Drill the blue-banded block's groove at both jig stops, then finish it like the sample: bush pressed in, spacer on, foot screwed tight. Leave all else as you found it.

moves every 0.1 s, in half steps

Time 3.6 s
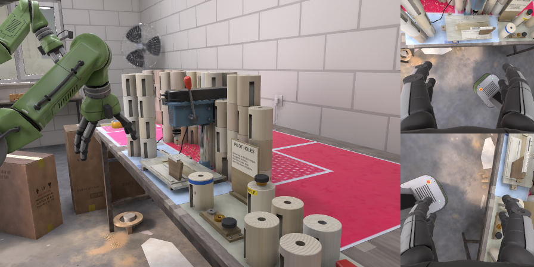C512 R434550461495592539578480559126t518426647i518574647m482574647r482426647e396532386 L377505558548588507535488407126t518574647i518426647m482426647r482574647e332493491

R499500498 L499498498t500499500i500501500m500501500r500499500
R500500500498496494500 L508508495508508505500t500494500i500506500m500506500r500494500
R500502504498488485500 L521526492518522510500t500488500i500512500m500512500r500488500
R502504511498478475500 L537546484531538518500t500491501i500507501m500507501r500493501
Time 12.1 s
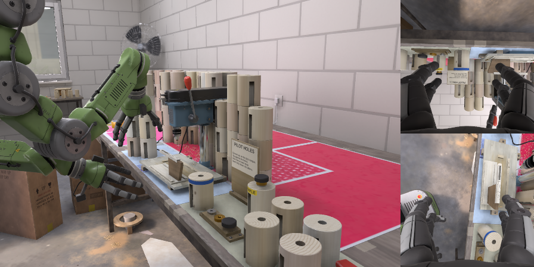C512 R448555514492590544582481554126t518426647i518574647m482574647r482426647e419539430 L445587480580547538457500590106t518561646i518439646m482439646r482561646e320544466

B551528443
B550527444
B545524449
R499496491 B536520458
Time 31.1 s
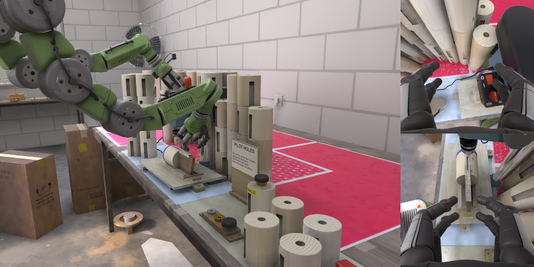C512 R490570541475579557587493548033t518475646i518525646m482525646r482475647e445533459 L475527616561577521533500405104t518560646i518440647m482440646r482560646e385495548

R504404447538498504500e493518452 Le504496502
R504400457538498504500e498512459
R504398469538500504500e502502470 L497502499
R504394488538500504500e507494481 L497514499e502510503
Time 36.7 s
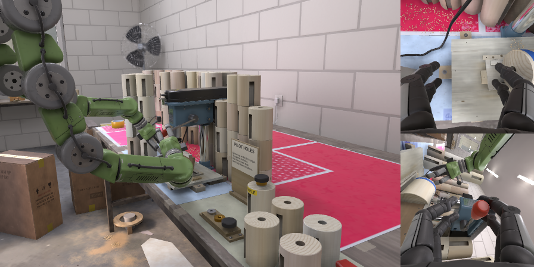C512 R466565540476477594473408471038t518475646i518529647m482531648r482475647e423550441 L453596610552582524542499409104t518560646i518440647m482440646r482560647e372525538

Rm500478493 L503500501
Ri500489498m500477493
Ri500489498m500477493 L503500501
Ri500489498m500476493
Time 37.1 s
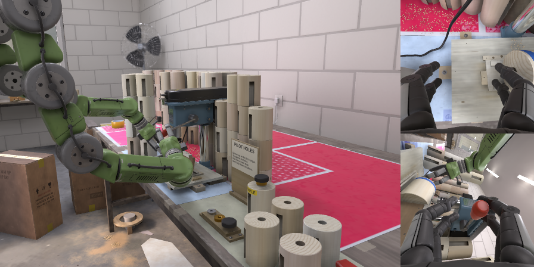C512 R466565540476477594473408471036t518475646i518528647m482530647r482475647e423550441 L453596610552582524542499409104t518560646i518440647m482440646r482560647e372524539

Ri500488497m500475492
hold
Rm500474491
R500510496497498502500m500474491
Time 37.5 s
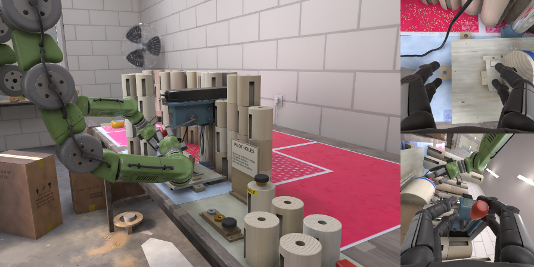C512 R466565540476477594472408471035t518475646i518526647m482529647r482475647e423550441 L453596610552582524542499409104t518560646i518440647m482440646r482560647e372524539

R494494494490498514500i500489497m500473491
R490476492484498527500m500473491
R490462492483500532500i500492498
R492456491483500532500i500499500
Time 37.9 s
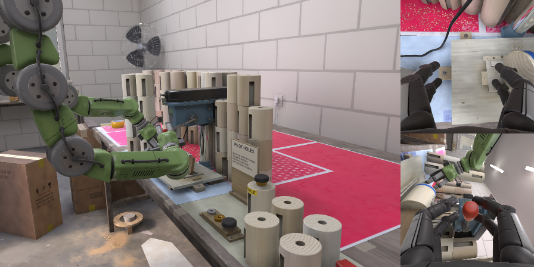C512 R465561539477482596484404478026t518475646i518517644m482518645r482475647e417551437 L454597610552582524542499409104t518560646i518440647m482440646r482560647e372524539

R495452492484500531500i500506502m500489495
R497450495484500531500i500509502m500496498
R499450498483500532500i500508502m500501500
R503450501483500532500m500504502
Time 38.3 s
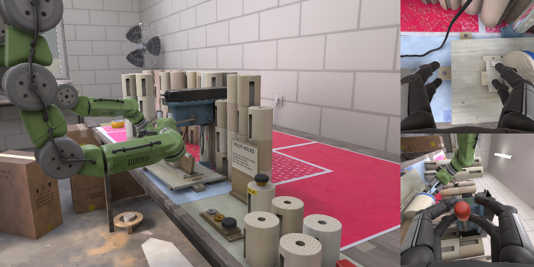C512 R464550539481491598510401493032t518475646i518523646m482508641r482475647e413550434 L454596610552582524542499409104t518560646i518440647m482440646r482560647e372524539

R506450501484500531500m500507503
R507452503483500530500m500508503
R509454506483500530500m500508502
R512456507483500532500m500506502
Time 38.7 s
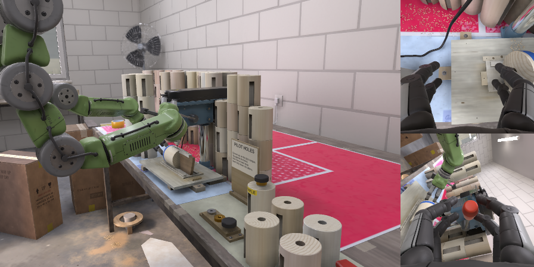C512 R466540540483499598533406505033t518475646i518525646m482520645r482475647e414549434 L454596610552582524542499409104t518560646i518440647m482440646r482560647e372524539

R514456508483500532500m500504501
R515456509483500530500m500503501 L498498497
R519458512483500530500 L504498488
R521460510485500529500 L512498478
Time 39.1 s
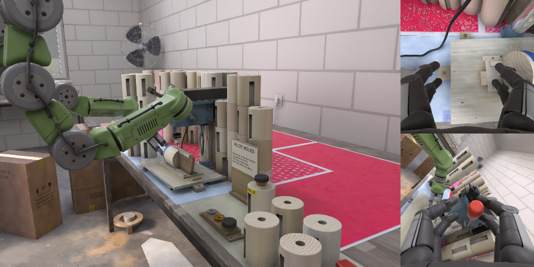C512 R469532542482507598551415516033t518475646i518525646m482526647r482475647e420547439 L454596610552582524542499409104t518560646i518440647m482440646r482560647e372525538

R518468510487500525500m500498500 L513500473501500502500
R514476508490500518500 L512500474
R507488503495500510500 L513498473
Rm500496499 L513498473
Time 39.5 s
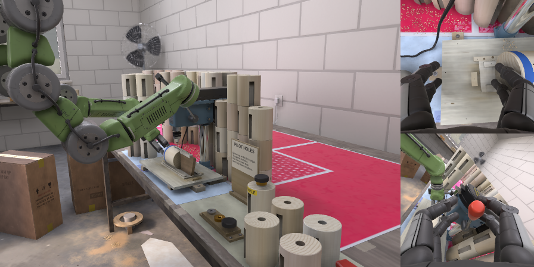C512 R474526544480513597565427523034t518475646i518525646m482527647r482475647e426544442 L457596604552582524542500409104t518560646i518440647m482440646r482559647e372525535

L511500476
Rm500495499 L509500480r500502499
L506498484
Rm500495499 L506498487
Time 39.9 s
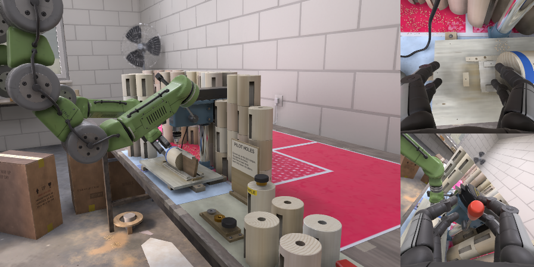C512 R474526544480513597565427523034t518475646i518525646m482526647r482475647e426544442 L459597600552582524542500409104t518560646i518440647m482440646r482558647e373525533

L505498492r500503499
hold
Lr500504499
R498498497m500496499 Lr500505499
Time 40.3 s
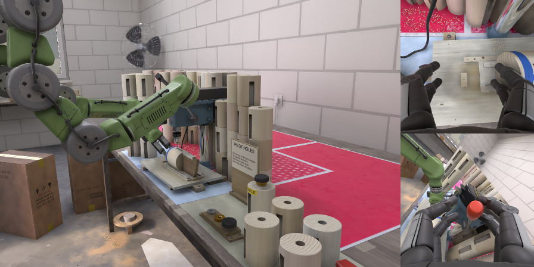C512 R473526544480513597565427523034t518475646i518525646m482525647r482475647e426544442 L460597599552582524542500409104t518560646i518440647m482440646r482558647e373525533

hold
Lr500506499
Rm500496499
Lr500506499
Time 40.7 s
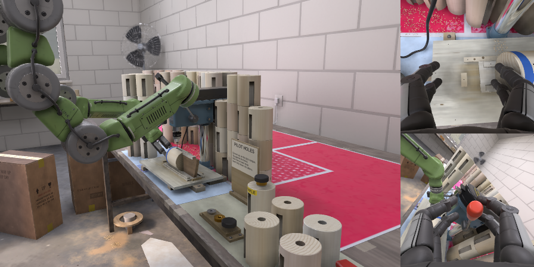C512 R473526544480513597565427523034t518475646i518525646m482525647r482475647e426544442 L460597599552582524542500409104t518560646i518440647m482440646r482558647e373525533

R495504496502500496500
R485518491509500485500 Lr500506498
R476530485514500474500 L500498496
R475536483517500470500 Lr500506498
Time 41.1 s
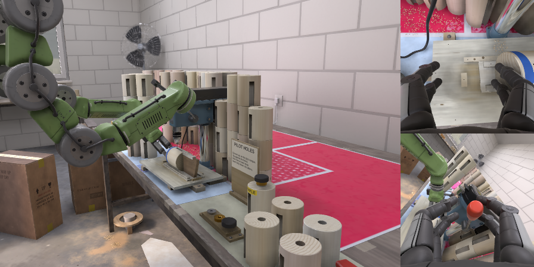C512 R471530543481509598557420518034t518475646i518525646m482525647r482475647e421546439 L460597599552582524542500409104t518560646i518440647m482440646r482558647e373525533

R476540485517500470500 Lr500507498
R479542485517500470500
R483542487517500468500 Lr500508498
R484544489517500468500
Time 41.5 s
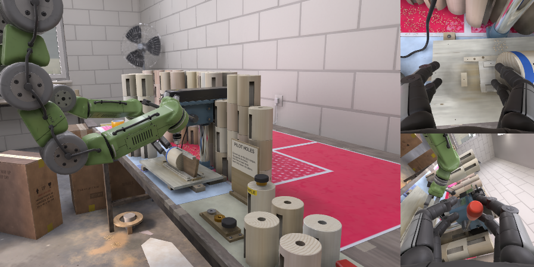C512 R466539540483501598536407507034t518475646i518525646m482525647r482475647e414549435 L460597599552582524542500409104t518560646i518440647m482440646r482559647e373525533

R486544490517500470500
R490546492517500470500 Lr500508498
R493546493518500469500
R494546494518500469500 Lr500509498
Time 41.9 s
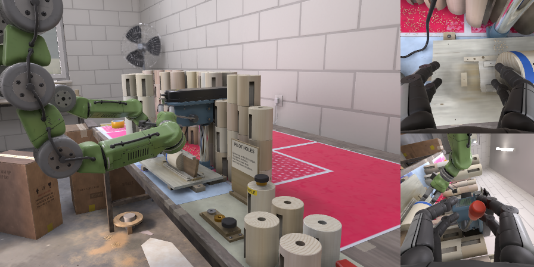C512 R464548539482492598514401494034t518475646i518526647m482529647r482475647e412550433 L460597599552582524542500409104t518560646i518440647m482440646r482559647e373525533

R497550495516500469500m500492498
R499552498516500469500
R502552499516500469500i500496499m500489497
R504552500516498469500m500487497
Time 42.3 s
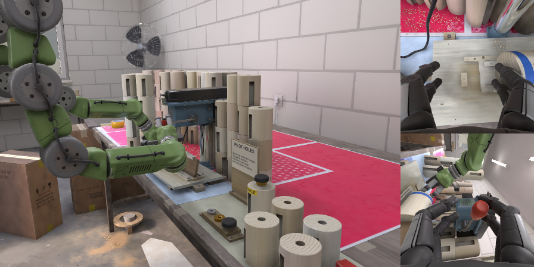C512 R464556539479484597494402483037t518475646i518528647m482531648r482475647e416551436 L460597599552582524542500409104t518560646i518440647m482440646r482560647e373526533

R506548501515498471500i500495499m500486496
R506540501512500478500i500495499m500485496
R506530501508500483500i500495499m500485496
R503516498i500495499m500485496
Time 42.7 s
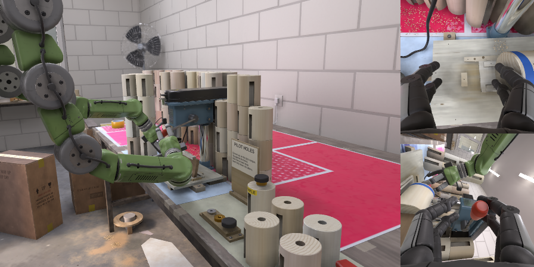C512 R466565540475478594474408471036t518475646i518528647m482531647r482475647e422550440 L460597599552582524542500409104t518560646i518440647m482440646r482560647e373525533

Rm500482496
R500510496498500501500i500492499
Ri500491499m500480495
Rm500479495
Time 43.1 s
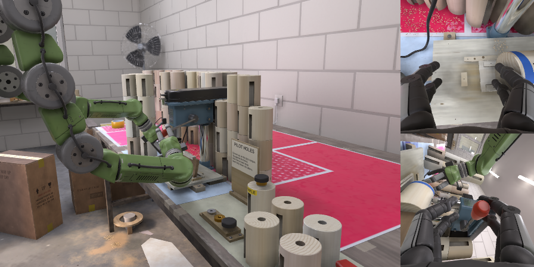C512 R466565540475478594472408471038t518475646i518529647m482531647r482475647e423550441 L460597599552582524542500409104t518560646i518440647m482440646r482560647e373525533

Ri500490498m500477494
Ri500489498m500477494
R494496494493498512500i500489497m500476493 L493498512
R490476492485498524500i500488497m500475493 L481498529
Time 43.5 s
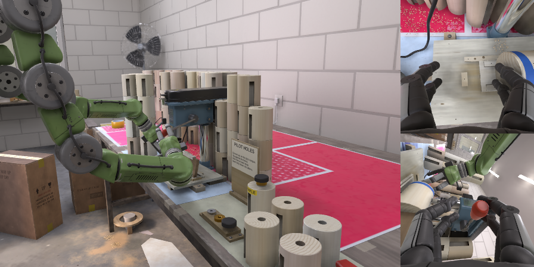C512 R466564540476479595475407473034t518475646i518525647m482528647r482475647e422550440 L459597600552582524542500409104t518560646i518440647m482440646r482564646e373525533

R489462490483500532500m500477493 L466482536r500501499
R490452492484500534500i500496499 L453458530r500495501
R491448494481500533500i500505501 L443434515r500494501
R495446496481500533500i500507502m500496498 L441418500r500495501
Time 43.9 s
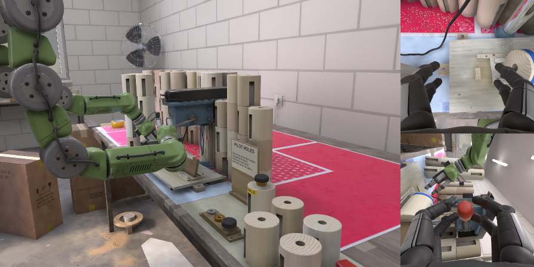C512 R464555539480487597498401486026t518475646i518517645m482511643r482475647e414551434 L450589606552582524542500409104t518560646i518440647m482440646r482563646e367524533

R500446496483500532500i500507502m500500499 L448406493502500499500r500497501
R503448498483500532500m500503500 L458400494502502499500
R507450503483500532500i500502500m500504501 L473396496501504497500
R509450506483500532500m500505501 L486392497501506497500
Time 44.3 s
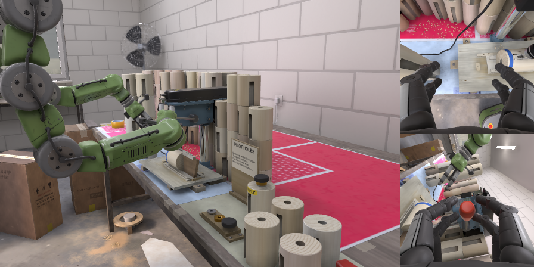C512 R465544539482496598523403500033t518475646i518524647m482516644r482475647e413550434 L441567605554581525541501409104t518560646i518440647m482440646r482560647e361520528

R512450507483500532500i500501500m500505502 L498392497501506497500
R514452508483500532500m500504501 L505390497501506494500
R517454508483500532500m500503501 L508390497501508494500
R518456510481500533500m500502501 L512392500501508494500e518474524
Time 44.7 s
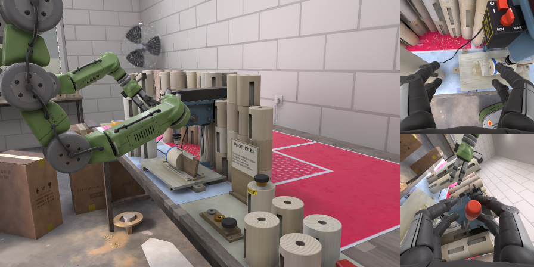C512 R468534541482505598545412512033t518475646i518525646m482524646r482475647e417548437 L442544604557579523536500407104t518560646i518440647m482440646r482560647e361513530

R522458512481500533500m500501501e522492517 L534406509501506494500e533474536
R525458513483500532500e521496515 L561428521501506497500e548464545
R529460515483500532500e550482534 L582454528
R531464518483498532500e554476537 L595478534
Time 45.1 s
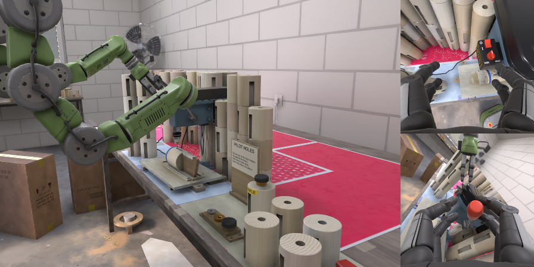C512 R474526544480513597566428523033t518475646i518525646m482526647r482475647e426544443 L454528609560577521533500405104t518560646i518440647m482440646r482560647e370505539

R532466517483500532500e553470535 L599492537
R531468516481500533500m500498499 L597496538
R534470516480500532500m500497499 L581496531
R535474518482500531500 L562498522
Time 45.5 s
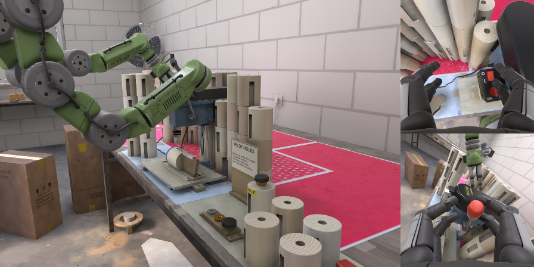C512 R482520548475522594581450532033t518475646i518525646m482526647r482475647e438538450 L475527617560578520532500405104t518560646i518440647m482440646r482560647e385495549

R531480516487500527500 L535510511
R524484511490502521500 L511526502
R517484489491502513500 L498534497
R514484463m500501500 L496530498
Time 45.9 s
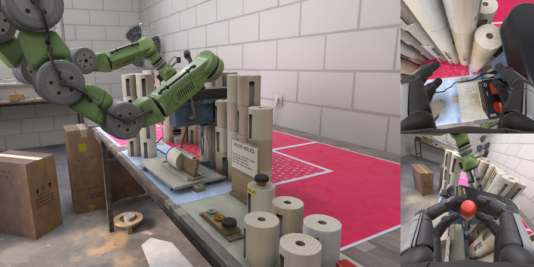C512 R488516550472526592588467536033t518475646i518525646m482524646r482475647e446532454 L480531619560577521533500406104t518560646i518440647m482440646r482560647e388494551

R514496444496500500500 L496520498502500499500
R516514435492500498500
R514544444483500499500 L493504497
R505574456475500497500 L493486497
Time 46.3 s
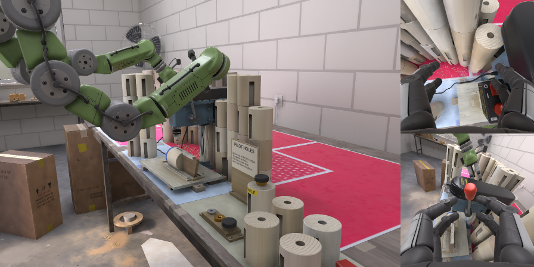C512 R491520537472532591588470538033t518475646i518525646m482525646r482475647e446533449 L480532619561577521534499406104t518560646i518440647m482440646r482558647e388495551

R500588467470500498500 L493474497r500502499
R501594468468500499500 L493466497
R501594476467500497500 L475474490502504499500r500501500
R503596486465500496500 L448490478503508501500
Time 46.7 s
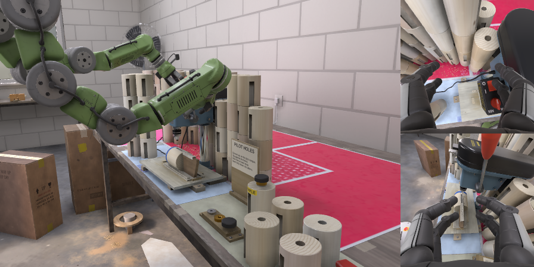C512 R492541531473552581587478544033t518475646i518525646m482525646r482475647e444535448 L477527618561577521532501405104t518560646i518440647m482440646r482560646e386494550

R501594502463500498500 L422500467503512501500e448544474
R500590514463500498500 L404502461504516500500
R501586523463502498500 L397504457506518501500
R500584531463502495500 L397504457504518502500
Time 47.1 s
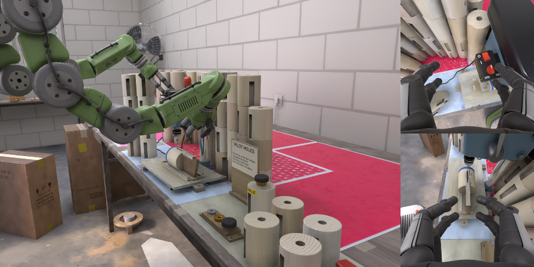C512 R493560532473570566587488548033t518475646i518525646m482525646r482475647e445535453 L462527611563576518524504403104t518560646i518440647m482440646r482561647e373504542

R498584534466502495500 L409520454504524502500
R498582534469502496500 L425538453508530502500
R496572531476502496500 L449558457509534504500
R493556526486500497500 L473568461509538504500
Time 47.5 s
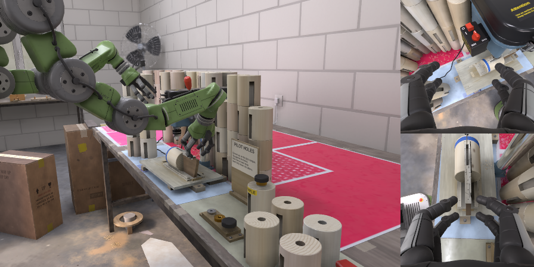C512 R492581540475586545587499549033t518475646i518525646m482525646r482475647e448531463 L443535600564576509502511401104t518560646i518440647m482440646r482561647e361511533

R490546521 L484572463510538501500
R488538519 L486574464510536501500
R489532516 L486572464510536501500
R488530515 L488572463511538502500
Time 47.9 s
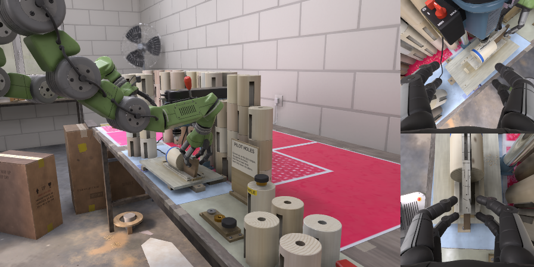C512 R491590544475587543587500549033t518475646i518525646m482525646r482475647e448531466 L440551592565576497474519405104t518560646i518440647m482440646r482560647e358518530

R492520510 L490564469510534501500
L493552474507526500500
L494534483506516501500
R499498498
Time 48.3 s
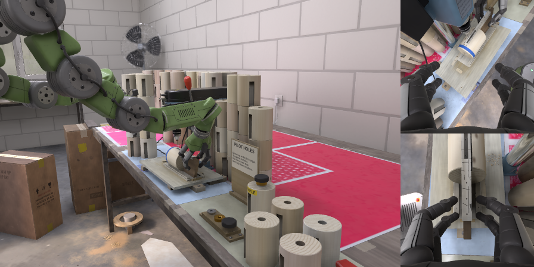C512 R490593546476587543587500549033t518475646i518525646m482525646r482475647e448531467 L438562586563577489456524414104t518560646i518440647m482440646r482560647e357522528

L498500497500502500500
hold
hold
hold
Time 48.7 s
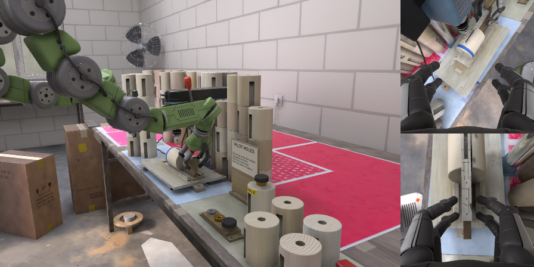C512 R490593546476587543587500549033t518475646i518525646m482525646r482475647e448531467 L438563586563577489455524414104t518560646i518440647m482440646r482560647e357522528

hold
R498500497500502500500t500505500i500495500m500495500r500506500 L507512488503510501500
Rt500510500i500489500m500489500r500511500 L513524480506520501500
Rt500511500i500488500m500489500r500512500 L515530476508524502500
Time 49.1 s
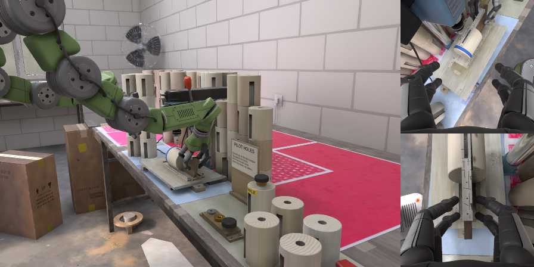C512 R490593546476587543587500548025t518480646i518521647m482521646r482479647e448532466 L440565584561578486448525418104t518560646i518440647m482440646r482560647e358523529

R500498500501500502500t500505500i500495500m500495500r500505500 L517532475508524502500
Rt500511496i500483493m500483493r500518493 L517532475507524500500
Rt500501500i500498500m500498500r500503500 L517530475507524500500
R496498498t500505498i500491497m500492497r500510496 L515530476507524500500
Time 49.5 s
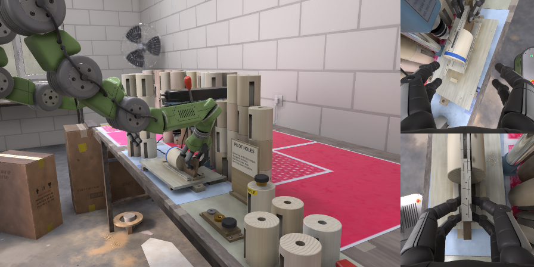C512 R490593546475586544588500548008t518487645i518512645m482512645r482488646e448531466 L444573579557579479434529431104t518560646i518440647m482440646r482560647e361524530

R495498496t500522489i500469482m500470483r500533481 L515532476507526500500
R478498488t500536475i500452459m500452460r500549458 L517532475507526500500
R460498478t500538470i500448450m500449452r500551450 L515530476508524502500
R451496472t500536472i500449452m500450454r500550452 L514526477507522500500
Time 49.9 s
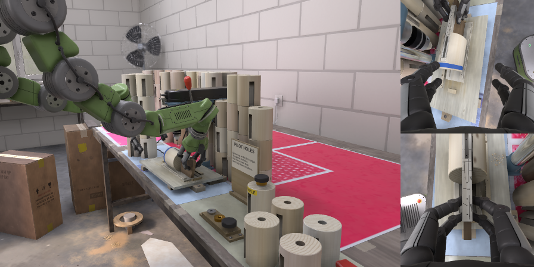C512 R485593544476586544588500548005t518490644i518511645m482511645r482490645e444535463 L448580574552581473422532446104t518560646i518440647m482440646r482560647e365526531

R451496472t500535474i500450454m500451456r500549455 L512520481507518500500
R453496475t500535473i500449452m500450454r500549453 L504512488504510500500
R461496480r500550452
R478498488 L499498498
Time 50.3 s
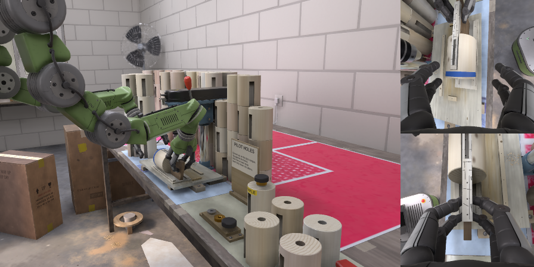C512 R476593538476587544588500548004t518491644i518511645m482511645r482490645e435540457 L449583571550582471418534454104t518560646i518440647m482440646r482560647e367526532

R492498495
hold
hold
hold
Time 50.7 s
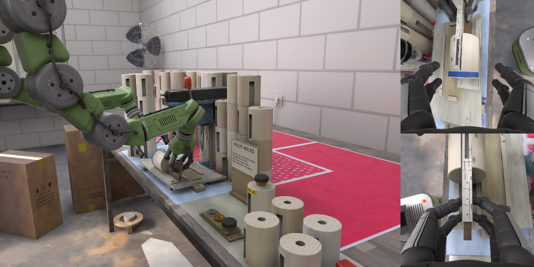C512 R475593538476587544588500548004t518491644i518511645m482511645r482490645e435540456 L449583571550582471418534454104t518560646i518440647m482440646r482560647e367526532

hold
hold
hold
L496498498
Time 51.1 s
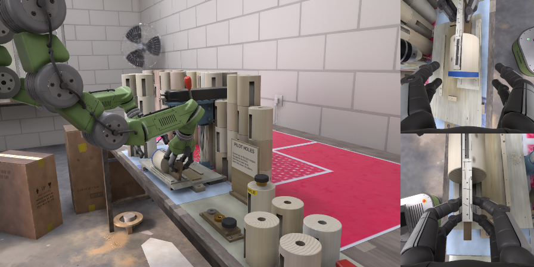C512 R475593538476587544588500548004t518491644i518511645m482511645r482490645e435540456 L449583571550582471418534454104t518560646i518440647m482440646r482560647e367526532

hold
hold
hold
hold
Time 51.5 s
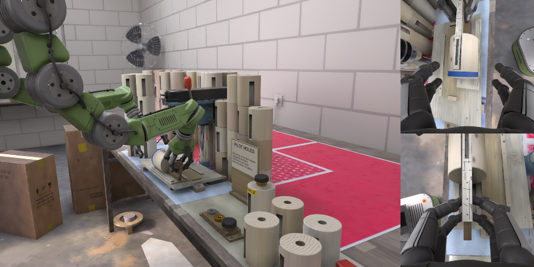C512 R475593538476586544588500548004t518491644i518511645m482511645r482490645e435540456 L449583571550582471418534454104t518560646i518440647m482440646r482560647e366526532

hold
hold
hold
hold
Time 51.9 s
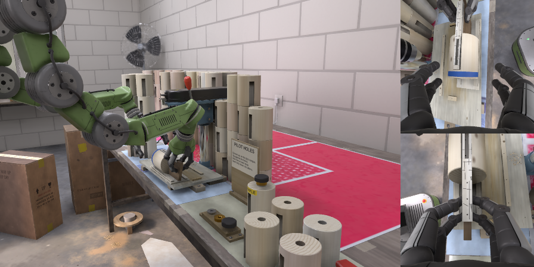C512 R475593538476587544588500548004t518491644i518511645m482511645r482490645e435540456 L449583571550582471418534454104t518560646i518440647m482440646r482560647e366526532

Ri500449451m500450453
Lt500499500m500502500
L505504492t500495500i500504500m500506500r500495500
L518516484
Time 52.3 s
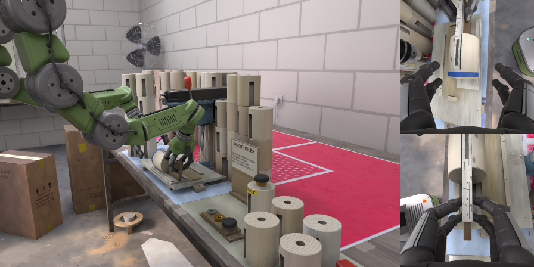C512 R475593538476587544588500548004t518491644i518511645m482511644r482490645e435540456 L449584571550582471418534454102t518558646i518441647m482442646r482560647e367526531

L527526478i500504500m500506500r500495500
L530528476502502499500t500498500i500505500m500506500r500495500
L531528478501502497500i500505500m500506500r500495500
L530528476t500498500i500505500m500506500r500495500
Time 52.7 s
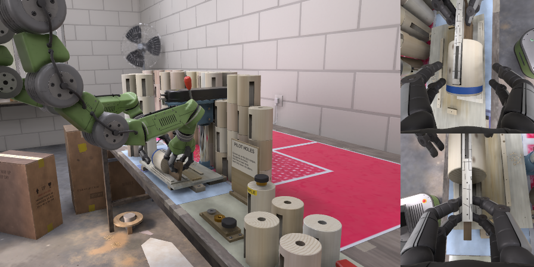C512 R475593538476587544588500548004t518491644i518511645m482511644r482490645e435540456 L456590566550581470418534455092t518554646i518446647m482449646r482553647e370528531

L527526478t500497500i500505500m500506500r500495500
L523522481500502500500t500496500i500505500m500501500r500495500
L515514486t500496500i500505500r500495500
L505504492t500496500i500505500r500495500
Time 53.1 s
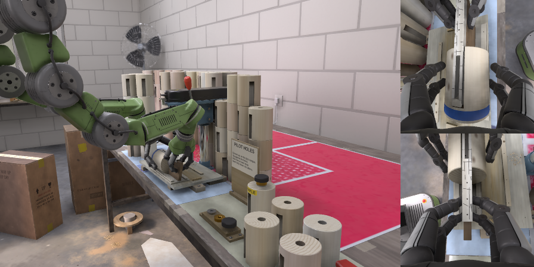C512 R475593538476586544588500548004t518491644i518511645m482511644r482490645e435540456 L462595562550581470417534456082t518550646i518452647m482452646r482548647e373528531

Lt500496500i500505500r500495500
Lt500496500i500499500r500499500
Lt500497500i500499500r500501500
Lt500497500
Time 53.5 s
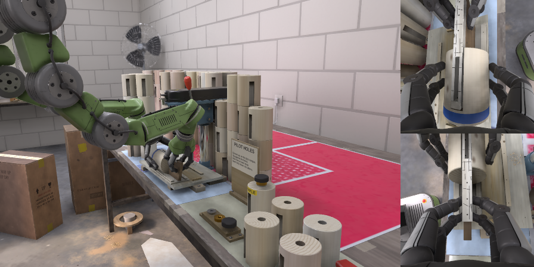C512 R475593538476586544588500548004t518491644i518511645m482511644r482490645e435540456 L462595562550581470417534456079t518546646i518452647m482451646r482547647e373528531

Lt500495500i500513499m500512500r500488499
Lt500482499i500531496m500530497r500470496
Lt500471494i500546488m500545489r500456488
R499496498 Lt500469493i500546487m500545488r500454487
hold
Lt500470494
L499498498502500499500
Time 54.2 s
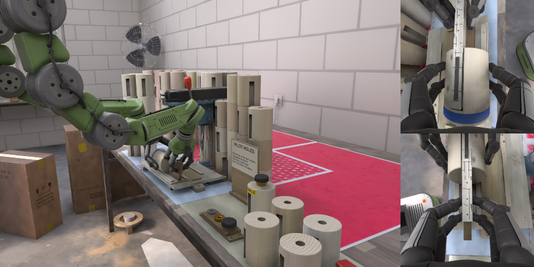C512 R475593538476586544588500548004t518491644i518511645m482511644r482490645e435540456 L462595562550581470417534456073t519544646i518455646m482455646r482544646e373528531

hold
hold
L496498505
L491496515499502503500
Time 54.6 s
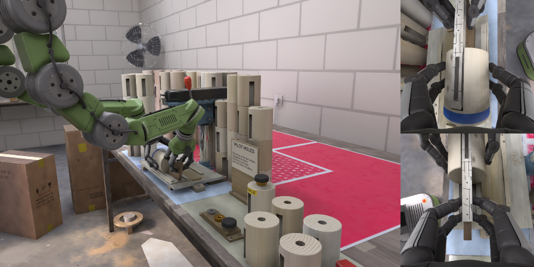C512 R475593538476586544588500548004t518491644i518511645m482511644r482490645e435540456 L462595563550581470417535456073t519544646i518455646m482455646r482544646e373528531

L484496527
L479496537
L472498546
L469496553
